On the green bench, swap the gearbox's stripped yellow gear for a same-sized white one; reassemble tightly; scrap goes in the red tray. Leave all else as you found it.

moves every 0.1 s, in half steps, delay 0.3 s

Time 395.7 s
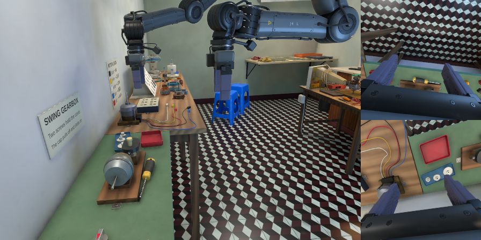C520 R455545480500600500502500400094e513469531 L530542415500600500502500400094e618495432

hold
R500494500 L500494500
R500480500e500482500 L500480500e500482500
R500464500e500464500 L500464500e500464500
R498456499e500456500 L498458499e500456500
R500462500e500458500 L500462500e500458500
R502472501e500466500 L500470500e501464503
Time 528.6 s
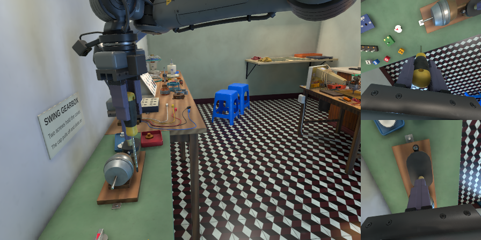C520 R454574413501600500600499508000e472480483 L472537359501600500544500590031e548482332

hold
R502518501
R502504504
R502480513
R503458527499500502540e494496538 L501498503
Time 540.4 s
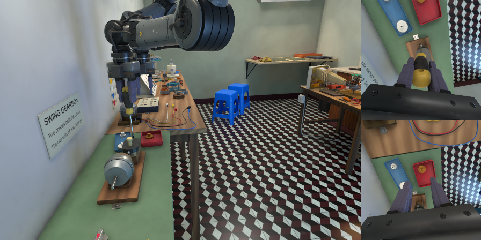C520 R460553476500600500599500511040e483462544 L453548430500600499589500455031e512493365

L502508501500606500500
L500508500500606500500
L503508499500606500500
L501508498500606500500
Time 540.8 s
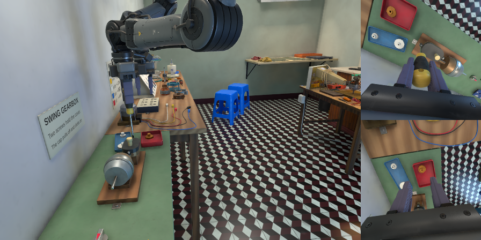C520 R460553476500600500599500511040e483462544 L453548430499600499531500405031e515494364

L501508498500606500500
L501508498500604500500
L503508499500604500500
L503508499500606500500
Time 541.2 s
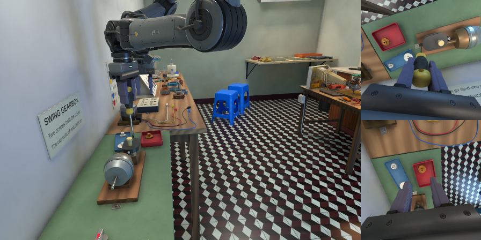C520 R460553476500600500599500511040e483462544 L453548430499600500454500411031e518494366

L501508498500606500500
L501508498500606500500
L501508498500606500500
L503508499500606500500
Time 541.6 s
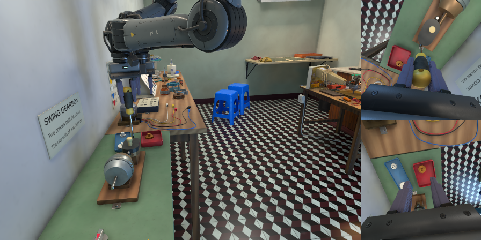C520 R460553476500600500599500511040e483462544 L453548430500600501405500469031e519494369

L503508499500606500500
L501508498502604501500
L501508498502604501500
L503508499500606500500
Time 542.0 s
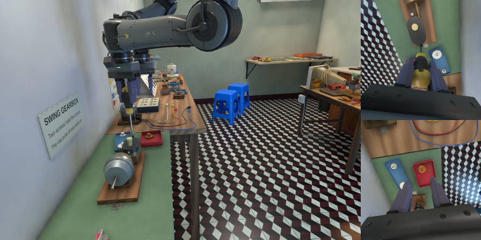C520 R460553476500600500599500511040e483462544 L453548430501600500411500546031e519493374

L501508498500606500500
L501508498502606501500e492500498
L501508498502606501500e497502485
L503508499502598501500e496502484
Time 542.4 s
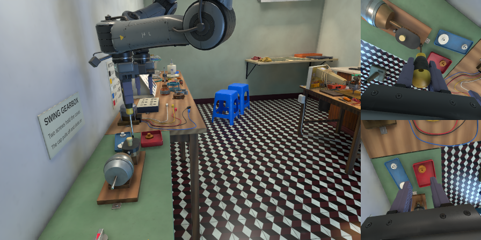C520 R460553476500600500599500511040e483462544 L453548430501600500460501592031e517492379

L501508498500562500500e497502489
Le497502489
L501508498502504501500
L501508498502502501500
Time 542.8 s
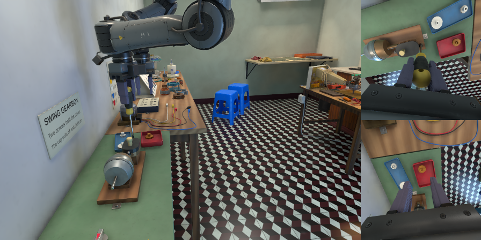C520 R460553476500600500599500511040e483462544 L454548430501600499540500592031e516492380

hold
L503506499
L501496498
L501488498500494500500
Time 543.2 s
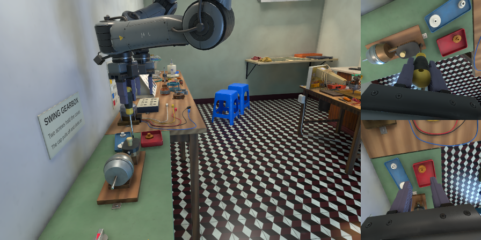C520 R460553476500600500599500511040e483462544 L453548430501600499544500590031e516492380

L500488500500458500500
L500494500500418500500
L500498500500400500500
L500500500500398500500
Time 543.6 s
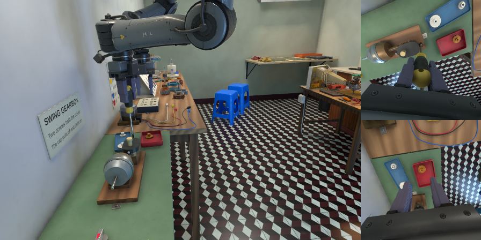C520 R460553476500600500599500511040e483462544 L454547430501600499542500591030e518492381

L500502500502398501500
L500502500502398501500
L500500500500398500500
L499500502500398500500
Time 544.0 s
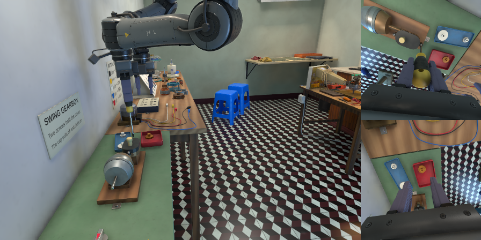C520 R460553476500600500599500511040e483462544 L454546430501600500465500594031e519493377

L500500500500398500500
L500500500500398500500
L500500500500398500500
L498500499500398500500
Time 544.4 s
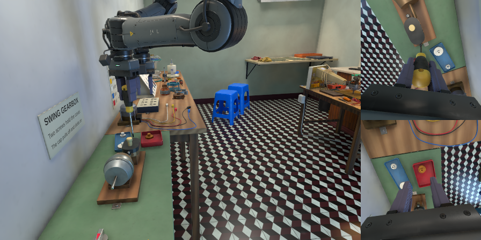C520 R460553476500600500599500511040e483462544 L454547430500600501409500541031e520494371

L498500499500398500500
L500500500500398500500
L500500500500398500500
L500502500500398500500
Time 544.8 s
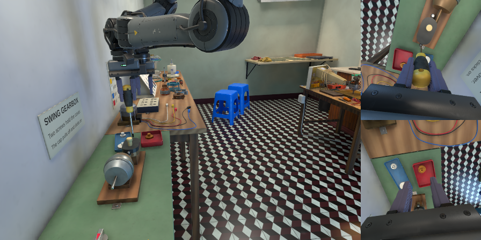C520 R460553476500600500599500511040e483462544 L454546430499600501406500465031e520494367

L500502500500396500500
L500500500500396500500
L500500500500398500500
L500500500500398500500
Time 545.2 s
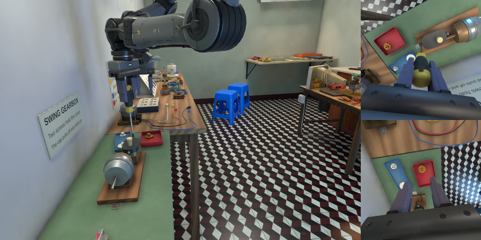C520 R460553476500600500599500511040e483462544 L453547430499600500459500409031e517494365

L500500500500398500500
L500500500500398500500
L500500500500398500500
L500500500500398500500
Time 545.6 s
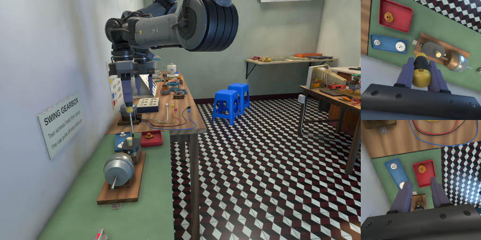C520 R460553476500600500599500511040e483462544 L454547430499600499536500407031e513494364

L500500500500398500500
L500500500500398500500
L500500500500398500500
L500500500500398500500
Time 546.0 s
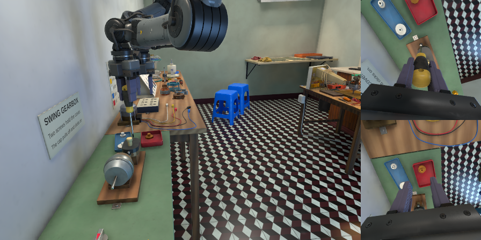C520 R460553476500600500599500511040e483462544 L454547430499600499587500451031e509493365

L500500500500398500500e485496505
L500500500500396500500e495498504
L500500500500396500500e498500503
L500502500500406500500e499500502
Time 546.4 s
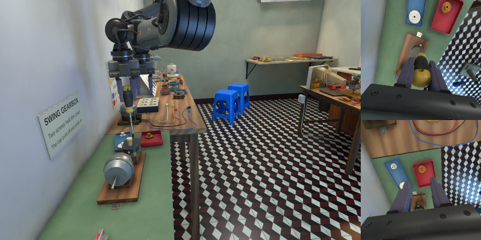C520 R460553476500600500599500511040e483462544 L454547430500600499593500536031e504492366

L500506500500442500500
L500508500500480500500
L500510500
L500510500500506500500
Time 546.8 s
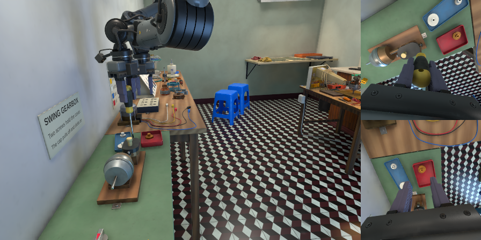C520 R460553476500600500599500511040e483462544 L454547430501600500546500589031e503492367

L501508498500544500500
L501508498500584500500
L503508499501600503500
L503508499502604501500
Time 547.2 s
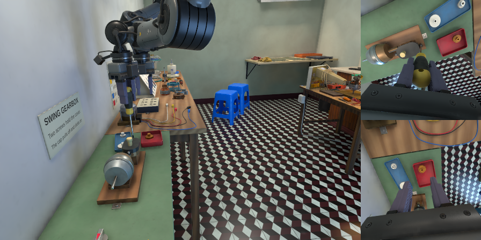C520 R460553476500600500599500511040e483462544 L453548430501600499548500588030e504492368

L501508498500606500500
L500508500500606500500
L501508498500606500500
L503508499502606501500
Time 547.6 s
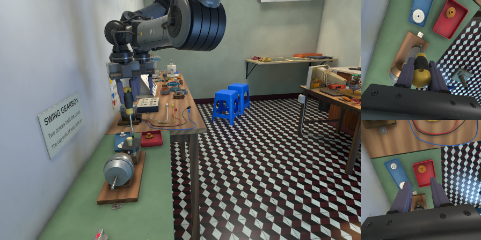C520 R460553476500600500599500511040e483462544 L453548430501600499595500532030e508493366

L501508498502606501500
L502508501500606500500
L500508500500604500500
L503508499500604500500
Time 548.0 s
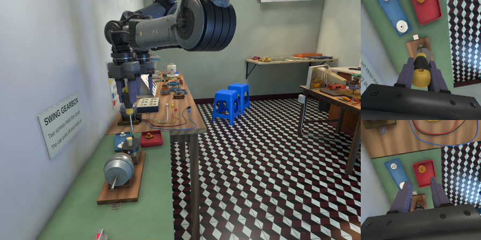C520 R460553476500600500599500511040e483462544 L453548430500600499589500455030e513494365

L503508499502606501500
L503508499500606500500
L502508501500606500500
L500508500500606500500
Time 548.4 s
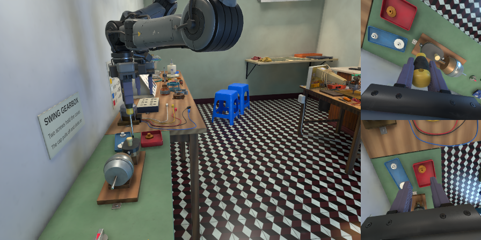C520 R460553476500600500599500511040e483462544 L453548430499600499532500405030e516494365

L503508499500606500500
L501508498500606500500
L503508499500606500500
L503508499500604500500
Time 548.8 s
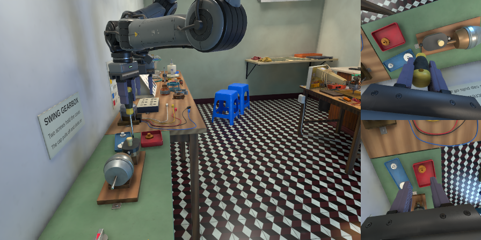C520 R460553476500600500599500511040e483462544 L453548430499600500464500407030e518494366

L503508499500604500500
L503508499500606500500
L501508498500606500500
L501508498500606500500
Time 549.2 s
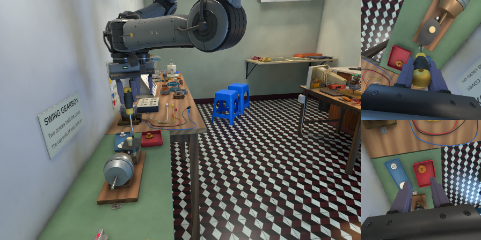C520 R460553476500600500599500511040e483462544 L453548430500600501405500469030e519494369

L501508498500606500500
L503508499500606500500
L501508498500604500500
L503508499500604500500
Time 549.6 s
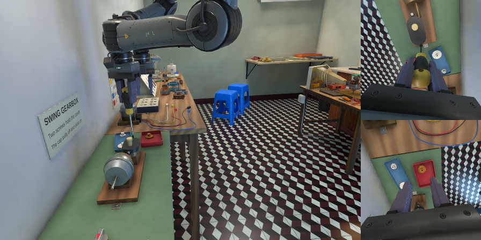C520 R460553476500600500599500511040e483462544 L453548430501600501411500546030e519493374

L503508499502606501500e491498504
L502508497502606501500e495500493
L501508498502606501500e497502489
L501508498500600500500e496502491
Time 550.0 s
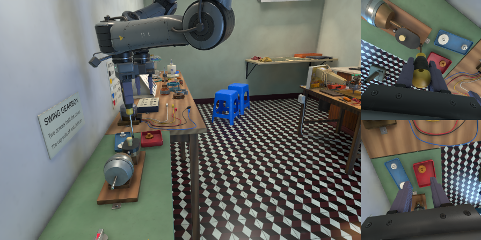C520 R460553476500600500599500511040e483462544 L453548430501600500460501592030e516492379

L501508498500562500500e495502488
Le495500488
hold
L503508499500502500500
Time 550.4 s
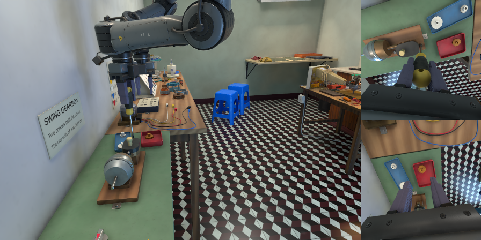C520 R460553476500600500599500511040e483462544 L453548430501600499540500592030e516492380

L503506499
L503496499
L501488498502494501500
L500488500500458500500e516502493
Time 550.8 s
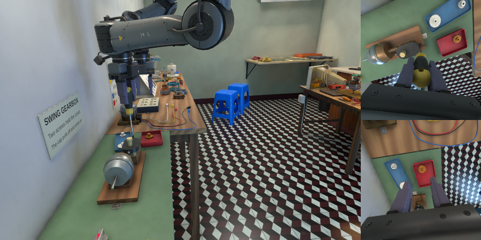C520 R460553476500600500599500511040e483462544 L453548430501600499544500590030e516492380

L500494500500418500500e511504477
L501500498500400500500
L500500500500398500500
L499500502500398500500
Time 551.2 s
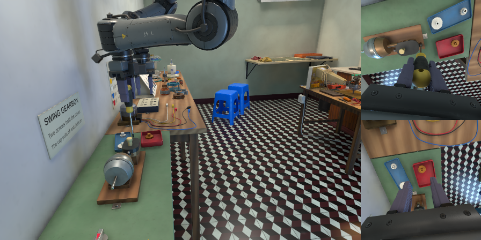C520 R460553476500600500599500511040e483462544 L454547430501600500522500597030e518492380

L500500500500398500500
L501502498500398500500
L500500500500398500500
L499500502500398500500
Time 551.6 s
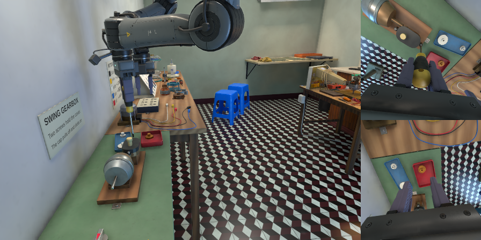C520 R460553476500600500599500511040e483462544 L454546430501600500456500590030e520493375

L499500502499398502500
L498500499499398502500
L498500499500398500500
L500500500500398500500
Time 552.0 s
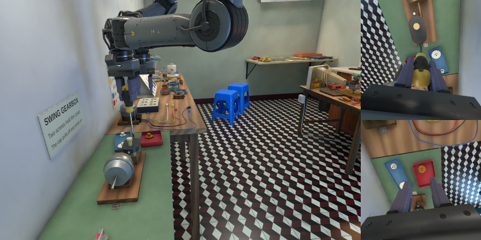C520 R460553476500600500599500511040e483462544 L454547430500600501403500522030e520494370

L500500500500398500500
L500500500502398501500
L500502500500398500500
L500502500500398500500
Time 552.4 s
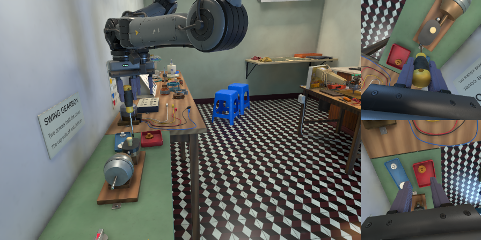C520 R460553476500600500599500511040e483462544 L454547430499600500415500447030e519494366

L500500500500396500500
L500500500500398500500
L498500499500398500500
L500500500500398500500
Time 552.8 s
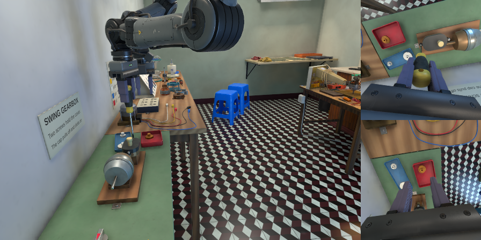C520 R460553476500600500599500511040e483462544 L454547430499600500478500403030e516494364

L501500498500398500500
L501500498500398500500
L500500500500396500500
L499500502500396500500
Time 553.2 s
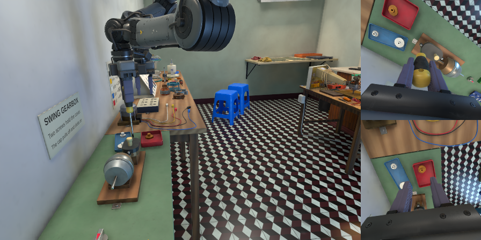C520 R460553476500600500599500511040e483462544 L454547430499600499553500415030e512493364

L500500500500398500500
L500500500500398500500
L500500500500398500500
L501500503500398500500e490498506
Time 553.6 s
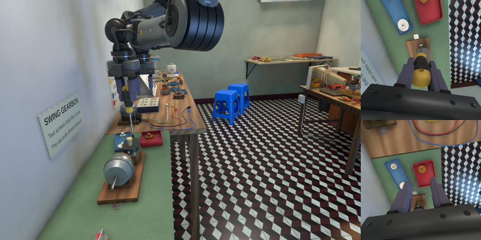C520 R460553476500600500599500511040e483462544 L454547430500600499598500479030e507493365

L500500500500398500500e501500503
L501500498500398500500e501500503
L500502500500404500500e501500503
L500506500500440500500
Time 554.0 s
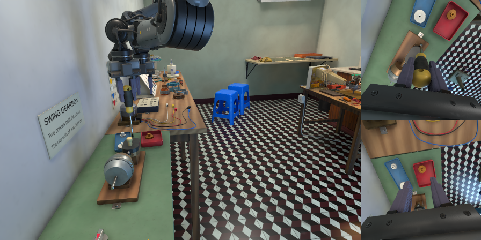C520 R460553476500600500599500511040e483462544 L454547430500600499584500554030e503492367

L502508501
L500510500
L500510500500508500500
L500506500500542500500
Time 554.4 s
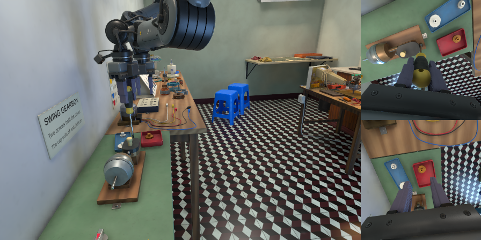C520 R460553476500600500599500511040e483462544 L454548430501600500543500590030e504492367

L501508498500580500500
L501508498500600500500
L501508498500604500500
L501508498502604501500
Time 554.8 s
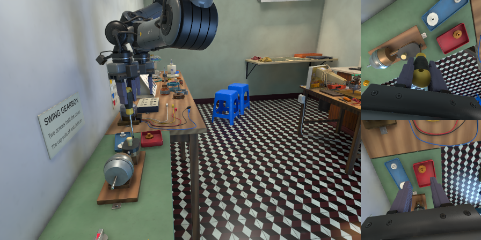C520 R460553476500600500599500511040e483462544 L453548430501600499561500579030e505492368

L501508498502602501500
L503508499500602500500
L502508501500604500500
L503506499500604500500
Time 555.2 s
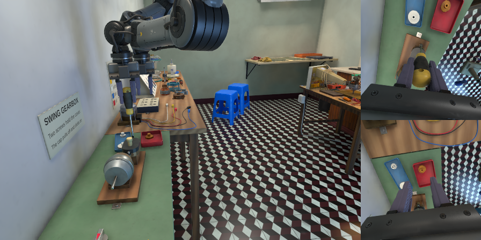C520 R460553476500600500599500511040e483462544 L453548430500600499599500514030e510493366

L501506498502602501500
L501506498500602500500
L502508501500604500500
L500508500500604500500
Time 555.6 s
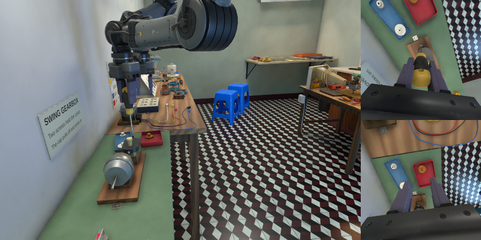C520 R460553476500600500599500511040e483462544 L453548430500600499586500449030e513493365

L502508501500604500500
L503506499500604500500
L503506499500604500500
L503508499500604500500
